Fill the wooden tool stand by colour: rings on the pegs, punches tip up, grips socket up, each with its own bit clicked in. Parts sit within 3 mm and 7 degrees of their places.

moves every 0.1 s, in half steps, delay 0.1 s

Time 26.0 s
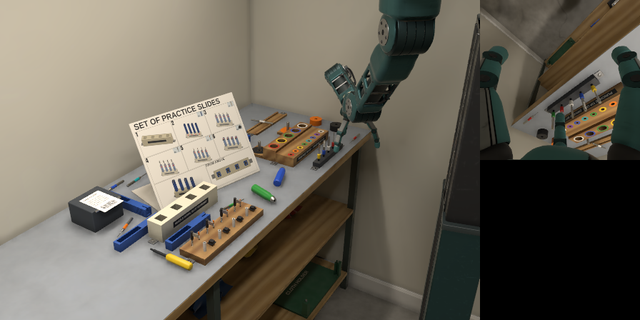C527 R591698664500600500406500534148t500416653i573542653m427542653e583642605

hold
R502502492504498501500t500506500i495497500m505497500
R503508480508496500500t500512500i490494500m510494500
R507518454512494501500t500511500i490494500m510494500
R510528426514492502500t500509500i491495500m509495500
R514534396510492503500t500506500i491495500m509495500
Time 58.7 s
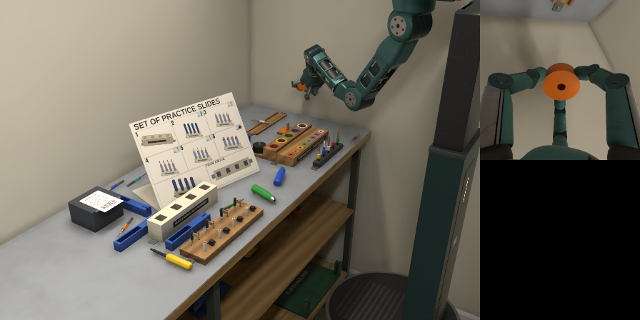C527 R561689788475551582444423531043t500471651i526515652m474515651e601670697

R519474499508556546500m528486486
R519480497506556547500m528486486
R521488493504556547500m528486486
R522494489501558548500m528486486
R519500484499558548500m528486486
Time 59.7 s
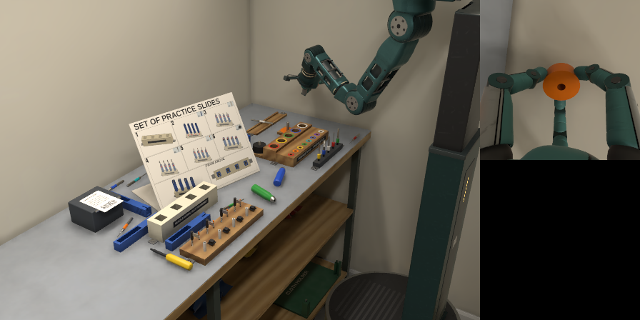C527 R571686782526550582554422530043t500471651i526515652m474515651e602672693

R494530463485556548500m528486486
R486534461483554547500m528486486
R479538457481554547500m528486486
R472538457479554546500m528486486
R465538455477554546500i471484484m528486486
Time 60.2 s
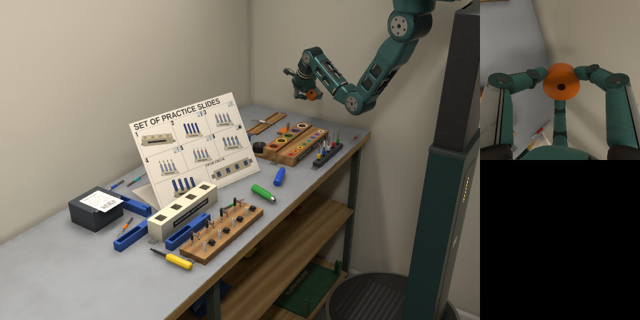C527 R568695771535574557589455503043t500471651i526515652m474515651e601672692

R459536453475552545500m528486486
R451534453471552546500m528486486
R444532453469550545500m528486486
R436530455467550545500m528486486
R433530458468548541500m528486486
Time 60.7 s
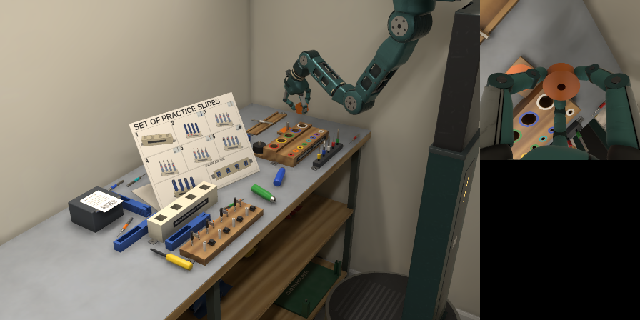C527 R555705759520595523594488467043t500471651i526515652m474515651e600672692

R438524470472542534500m528486486
R449520484478530525500m528487486
R469512493487516515500m528487486
Rm528487486
Rm528487486
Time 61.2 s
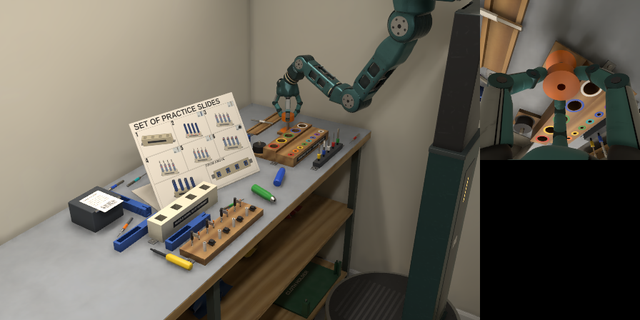C527 R542710753501600501583500444043t500471651i526515652m474515651e598670694

Rm528487486
Rm528487486
Rm528487486
R500502500m528487486
R502504501499502502500m528487486
R502508501m528487486
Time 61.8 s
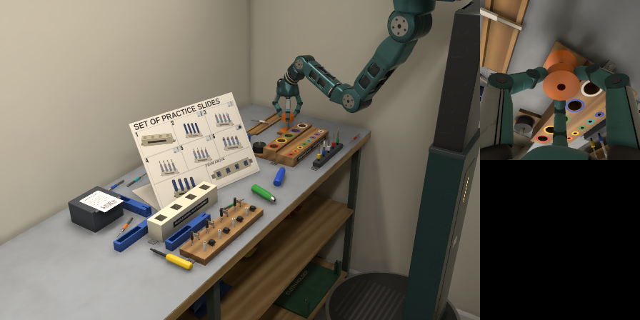C527 R542710753500600501583500444043t500471651i526515652m474515651e598670694

R502510501m528487486
R500512500m528487486
R500512500m528487486
R500512500m528487486
R500512500m528487486
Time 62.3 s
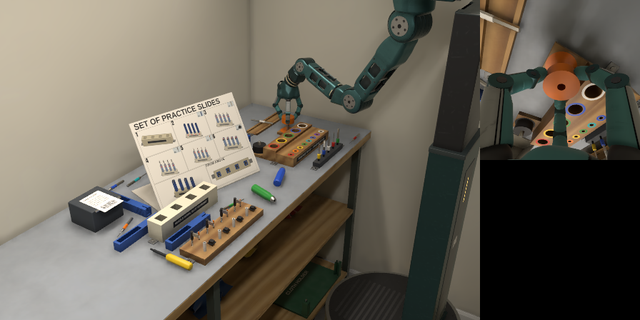C527 R543713753500600500582501443043t500471651i526515652m474515651e599671693

R500512500m528487486
R500510500m528487486
R500510500m528487486
R500512500m528487486
R500512500m528487486
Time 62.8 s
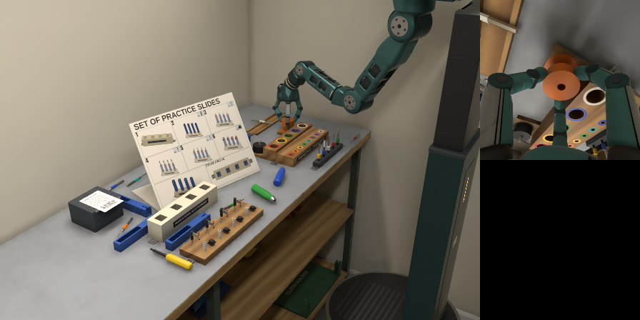C527 R543716753500600501582501443043t500471651i526515652m474515651e599671693

R500512500m528487486
R500512500m528487486
R500512500m528487486
R500512500m528487486
R500512500m528487486
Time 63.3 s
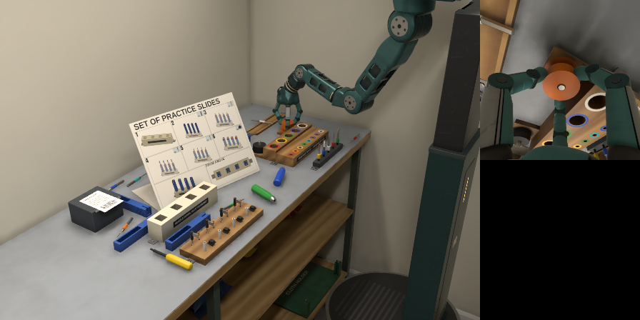C527 R543719753500600500582501443043t500471651i526515652m474515651e599671693

R500512500m528487486
R500510500m528488486
R500506500i471484484m529488486
Ri471484484m529488486
Ri471484484m529488486
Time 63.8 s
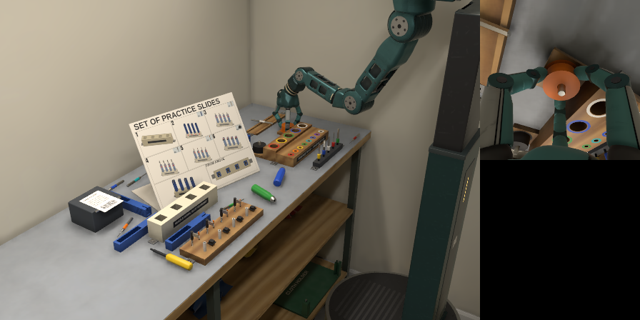C527 R543722753500600501582501443043t500471651i526515652m474515651e600671692

R500500500i471484484m529488486
Rt500518493i475486487m525489489
Rt500508498i489494496m511495497
Rt500499500i500500501m500500501
Rt500499500i501500500m499500500
Rt500499499i501501499m499501499
Rt500499499i501501499m499501499
Rt500496500i503502500m497502500
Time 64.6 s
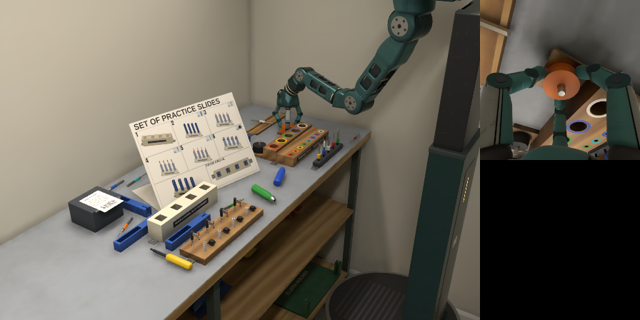C527 R543722753500600501582501443048t500469652i528516652m472516652e600671692

Rt500495501i504502501m496502501
R501500498t500495501
hold
hold
hold
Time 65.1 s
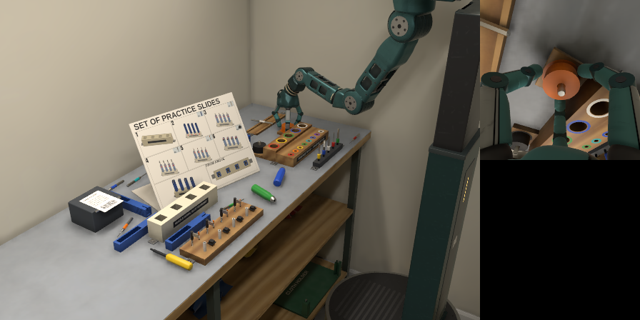C527 R543722753499600501582501443058t500463652i532519653m468518652e600672692

R500484500
R500468500
R499452502
R497444503502496499500
R484434512514474496500
R467426522525452490500
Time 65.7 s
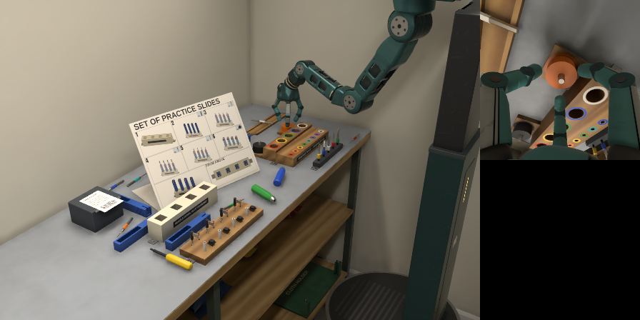C527 R543714753500600501583501444058t500463652i532519653m468518652e599671693

R455424529532440490500
R450424532534438491500
R444426528536436491500
R441424527540438492500
R435422524541440495500
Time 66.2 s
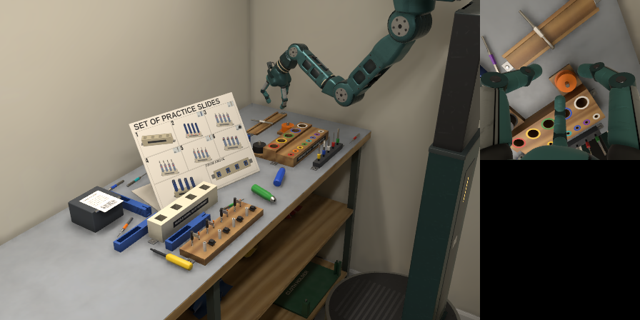C527 R532695761500596528599503490058t500463652i532519653m468518652e591665698

R432420521541440495500
R427420515540440497500
R425418508542440499500
R423416501544442500500
R422414497546442500500
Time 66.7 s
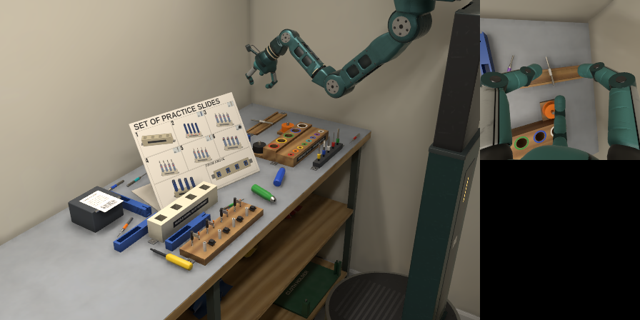C527 R513674766480580557590492542058t500463652i532519653m468518652e583658701

R418412488547444503500
R420412482546444505500
R419410471546444507500
R423410464548444507500
R425410454549446510500
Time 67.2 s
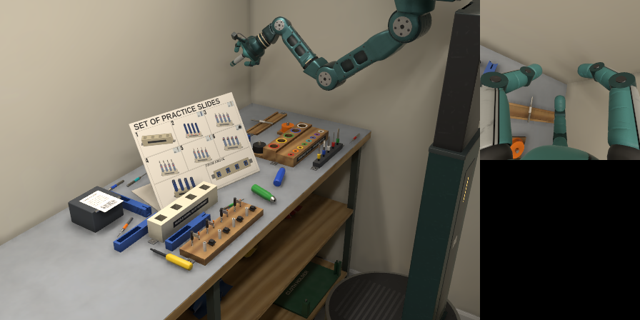C527 R492651763447553566561470573058t500463652i532519653m468518652e575651702

R428412447549446511500
R432414438549448511500
R440418433548450513500
R453436439540458513500
R466454451530468510500
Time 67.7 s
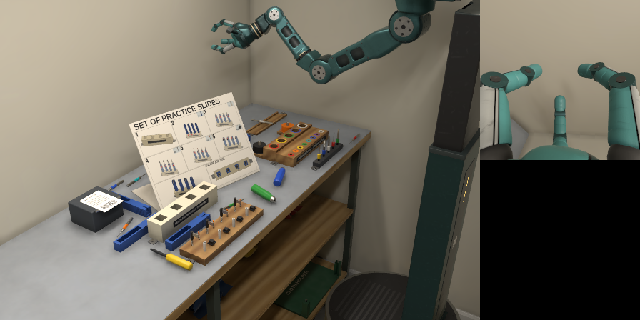C527 R473627748416521550530441575058t500463652i532519653m468518652e569645702

R483478470517482505500
R494492490
hold
hold
B501500500
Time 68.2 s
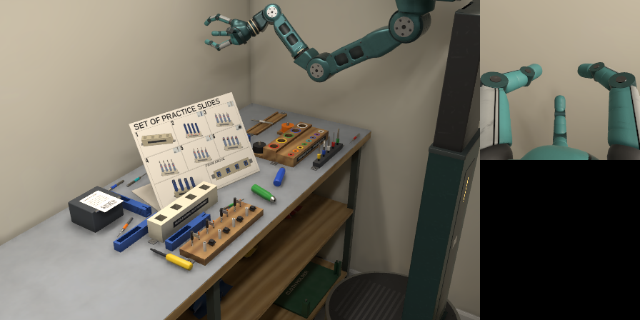C527 R468621741408510539522431569058t500463652i532519653m468518652e567643701

B508500500
B519500500
R497504503500500500500 B525500500
B519500501
hold
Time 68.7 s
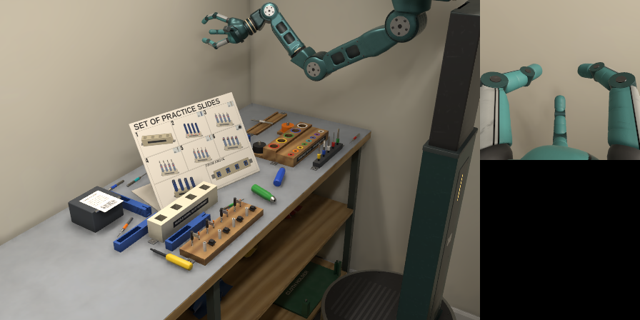C527 R464620744408510539522431569058t500463652i532519653m468518652e562643705

hold
hold
R513490491 B500500500
R499508502e500506500
R490526507e500516500
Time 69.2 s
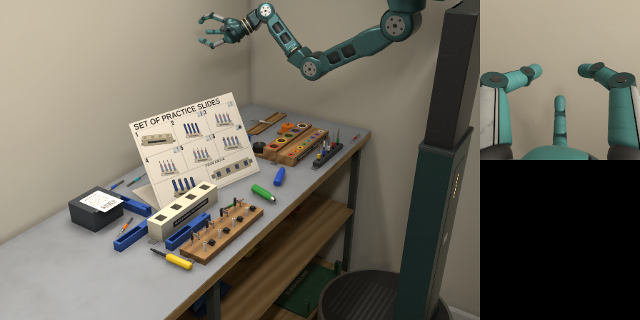C527 R463620744408510539522431569058t500463652i532519653m468518652e561644706

R490536506e500528500
R500538500e500538500
R505542495e500546500
R505552497e502552499
R500554500e502550499
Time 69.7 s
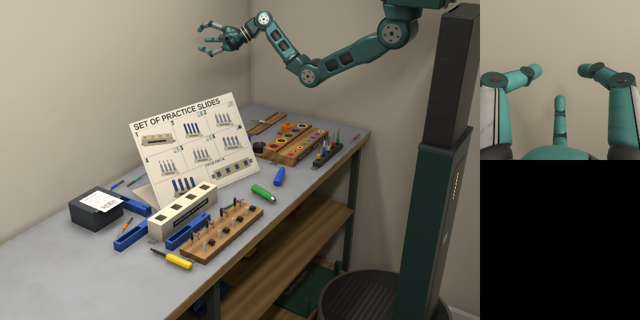C527 R461629746408510539522431569058t500463652i532519653m468518652e561651706

R497552503e502546499
R498542501e500540500
R501538498e500540500
R502538499e500540500
R502538499e500540500
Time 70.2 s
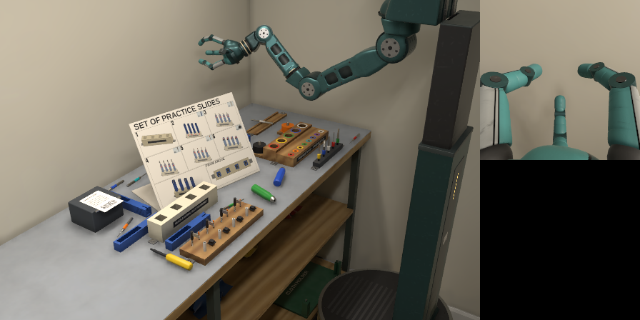C527 R461641746408510539522431569058t500463652i532519653m468518652e561663705

R500540500e500540500
R498540501e498540499
R498542501e500542500
R500540500e499542502
R502544499e500544500
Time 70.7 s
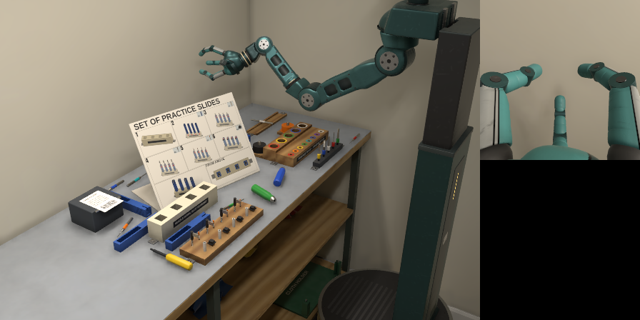C527 R461652746408510539522431569058t500463652i532519653m468518652e561673705

R502540501e500542500
R500544500e500542500
R500540500e500542500
R500544500e500544500
R500540500e499542502
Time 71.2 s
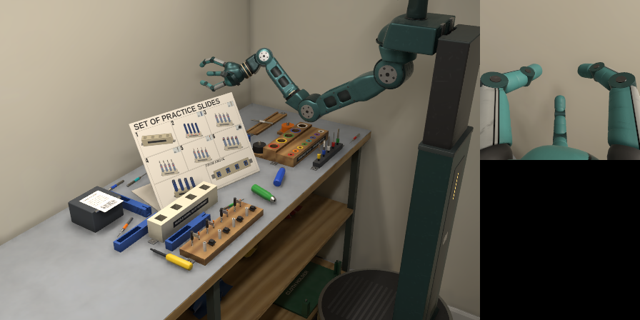C527 R461663746408510539522431569058t500463652i532519653m468518652e561685705

R500542500e500542500
R500536500e498538501
R500528500e495534503
R500516500e497522503
R500506500
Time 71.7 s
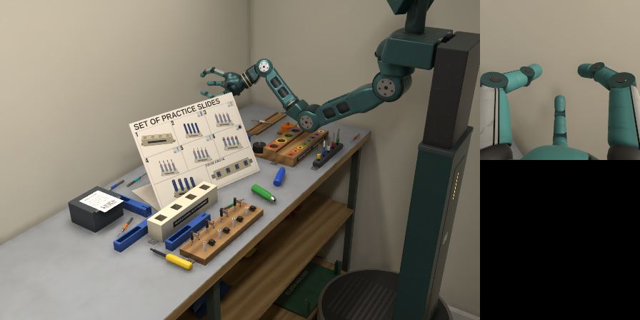C527 R461673746408510539522431569058t500463652i532519653m468518652e561695706

hold
hold
hold
hold
Rt500502501
Rt500517502i496497502m504497502
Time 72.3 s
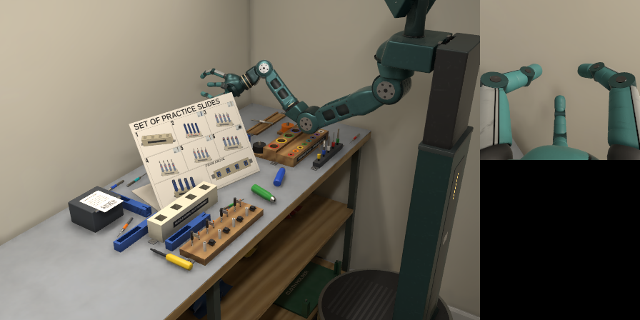C527 R461673746408510539522431569058t500463652i532519653m468518652e561696706

Rt500538500i492495506m508496506
Rt500555491i488493508m512493508
Rt500553481i486492506m514492506
Rm511494503
hold
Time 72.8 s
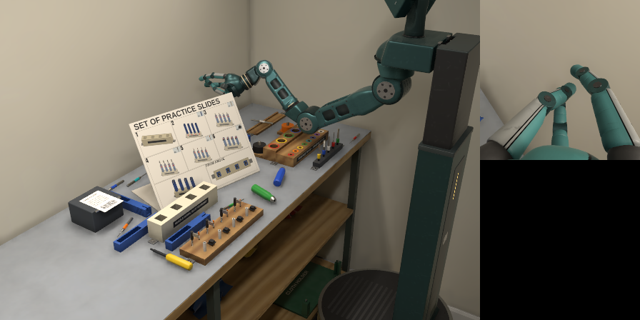C527 R461673746408510539522431569031t500518647i523513661m477513661e561696706

Rt500504497m504498499
Rt500494505i495497494m505497494
Rt500487509i495497478m505497479
Rt500473515i500500461m501500462
Rt500473513i507504460m493504460
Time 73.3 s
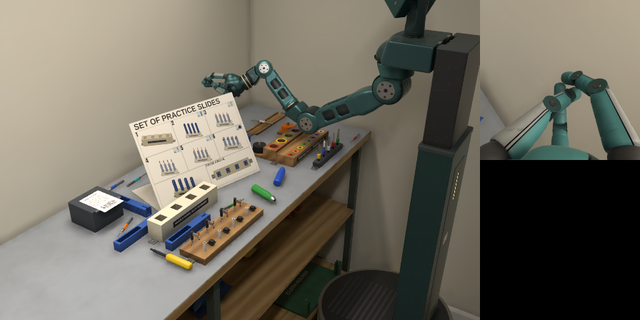C527 R461673746408510539522431569011t500523643i508505647m492505648e561696706

Rt500478510i507504475m493504475
Rt500480510i501500483m499500482
Rt500494501i502501495m498501494
hold
Rt500499499i501501499
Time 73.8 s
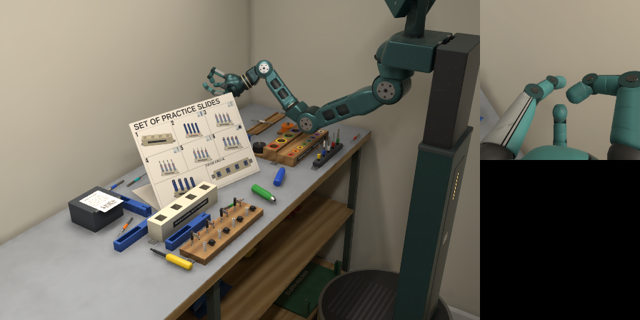C527 R461673746408510539522431569009t500501652i516509613m484509613e561696706

Rt500489502
Rt500485503
Rt500486503
Rt500485502
Rt500464507
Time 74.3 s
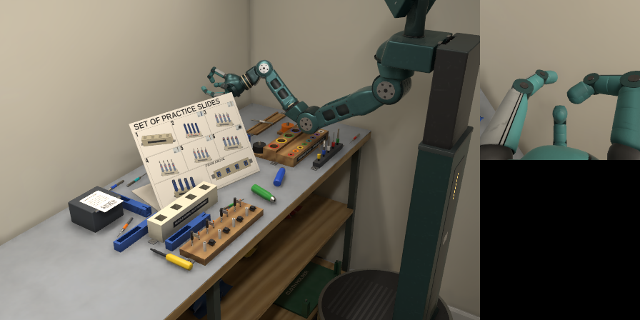C527 R461673746408510539522431569019t500485655i517510613m483510613e561696706

Rt500463506
Rt500466502
Rt500475497
Rt500479495
Rt500480494
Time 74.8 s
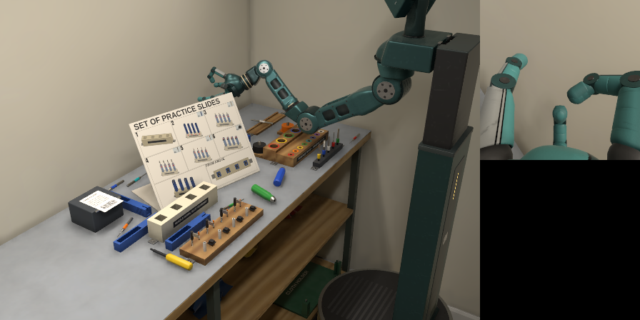C527 R461673746408510539522431569052t500435660i517510613m483510613e561696706

Rt500484494
hold
R491500495
R466500480496496499500
R435508463494492498500
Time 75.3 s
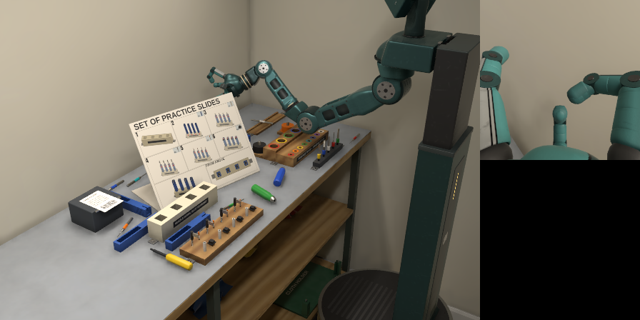C527 R460673745408510539522432570065t500416653i517510613m483510613e560696706

R414528445490490497500
R409554433487492494500
R415572426486494492500
R427584426488496492500
R441596428488498490500
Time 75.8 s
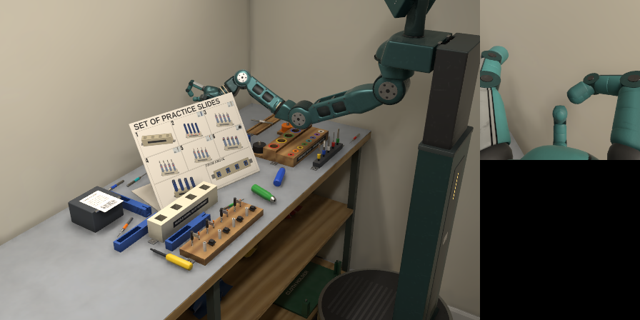C527 R439685730407518531514438577065t500416653i517510613m483510613e552688700

R456600436490500491500
R472586453492502492500
R485564471494502492500
R495532488
hold
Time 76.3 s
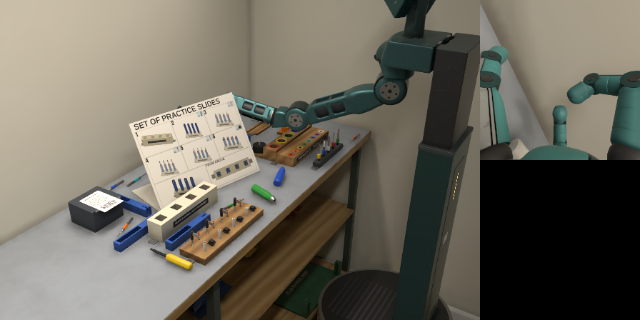C527 R430706717408526530510443581065t500416653i517510613m483510613e547685692

hold
hold
hold
R499512502
R497522503
R499528504
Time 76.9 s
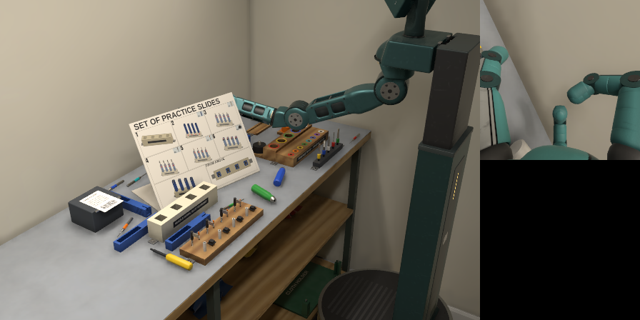C527 R430707717408527530510443581065t500416653i517510613m483510613e547685692

R499524502
R500518500
R500510500
hold
hold
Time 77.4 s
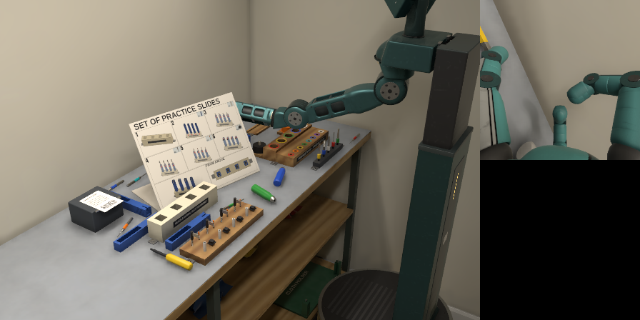C527 R430712718408527530510443581065t500416653i517510613m483510613e546684692

hold
R500502500
R500508500
R500512500
R500510500
R500508500t500499499
R500508500t500498499
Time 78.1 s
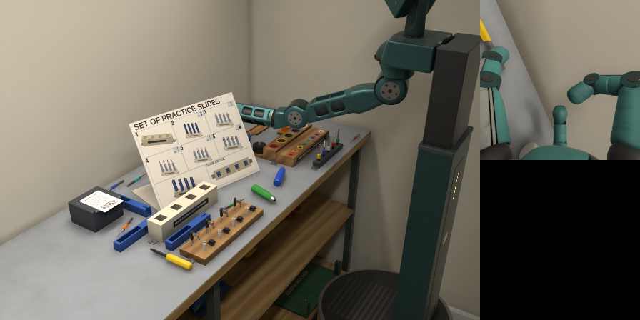C527 R430714718408526530510443582065t500417653i517510613m483510613e546684692

hold
hold
R504506507
R510506515
R516506523
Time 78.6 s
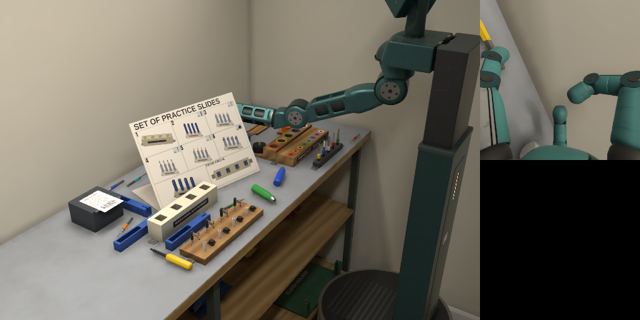C527 R430714719408526530511444582065t500417653i517510613m483510613e546684692

R521508531
R525508536
R528506541
R526500540
R527498539
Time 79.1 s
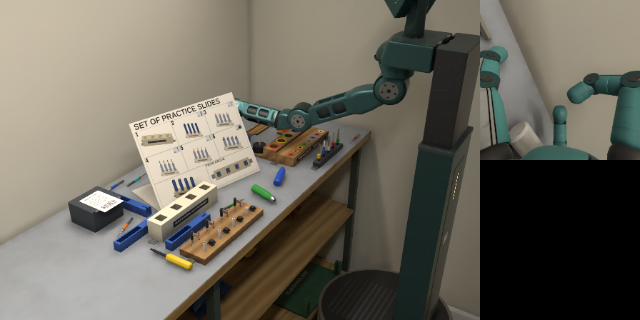C527 R436715727408527530510443582066t500416652i517510613m483510613e550688696

R524500532
R519500528
R513500520
R507498512
R503494505
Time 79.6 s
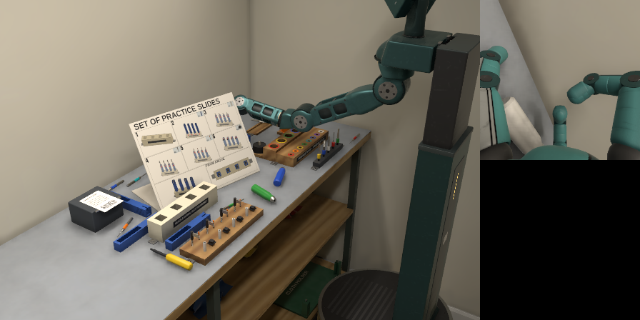C527 R441715734408527530510443582066t500416652i517510613m483510613e554691700

R502488501
R500480500
R500476500
R498476499
R500482500
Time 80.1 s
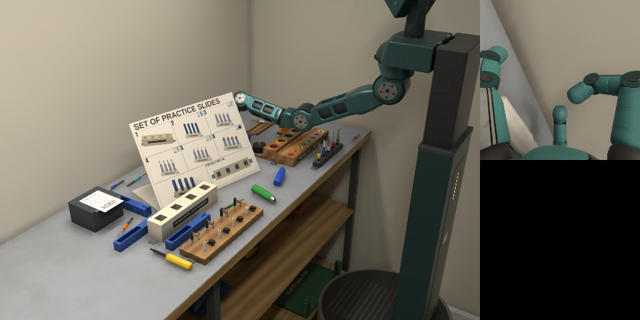C527 R441711735408527530510443582066t500416652i517510613m483510613e554691700

R500490500
R500496500
hold
hold
Rt500476486
Rt500474484
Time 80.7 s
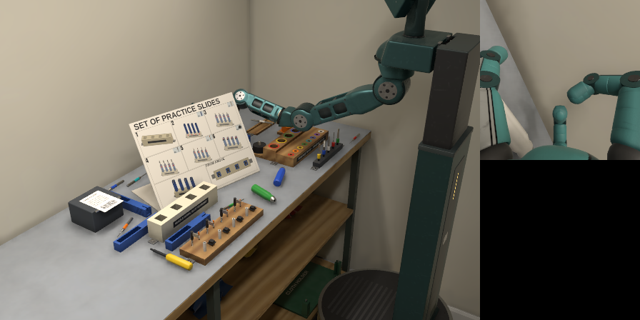C527 R441709734408527530510443582066t500414652i517510613m483510613e554690701

Rt500476483
Rt500488490
Rt500494494
hold
Rt500499499
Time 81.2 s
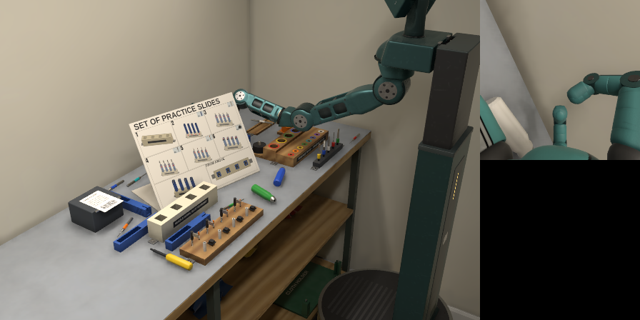C527 R441709734408527530510443582086t500385632i517510613m483510613e554690701

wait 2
R490478491505498505500
R476454481510496509500
R460430466515498514500
R448424456519500520500
R438428446522502525500
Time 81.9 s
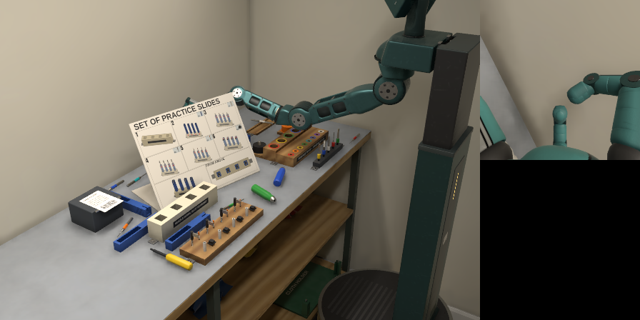C527 R437701731407520530512439578087t500384631i517510613m483510613e551688699

R437442441524504525500
R451470451519506520500
R468496466513508512500
R485508486507506506500
R495504495
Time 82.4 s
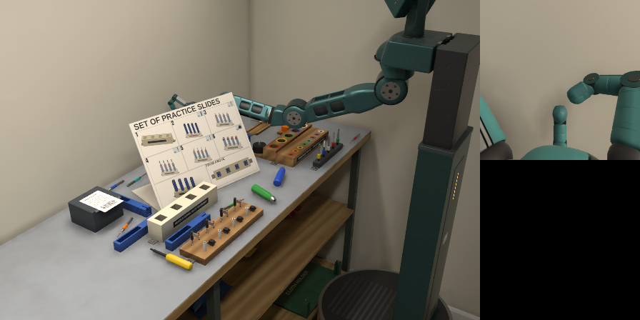C527 R423689718407496536528429565087t500384631i517510613m483510613e545682690

hold
R500500500500500500500
hold
hold
hold
R502510501e500512500
